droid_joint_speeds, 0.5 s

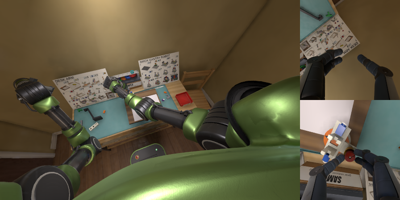R joints -31 42 47 -38 -97 -80, 637 32 117, -1 1 -100, -31 95 2, 23, tips 0 -22 145, 12 18 145, -12 19 146. L joints 18 20 123 -24 -69 -142, 634 445 421, 63 21 -75, 40 74 54, 36, tips 0 27 145, 12 -26 146, -12 -26 146. Torso joints 761. Base. Camera 99 -19 890, 47 -17 -87, -33 -94 0

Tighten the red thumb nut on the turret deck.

[0.14, -0.39, 0.63, 0.83, 0.97, -2.16, 0.80, 0.000, 0.000, 0.000, 0.000, 0.000, 0.000, 0.000, 0.000, 0.000, 0.00, 0.00, -0.01, 0.00, 0.00, 0.00, 0.71, 0.000, 0.000, 0.000, 0.000, 0.000, 0.000, 0.000, 0.000, 0.000, 0.000, 0.000, 0.000, 0.000]
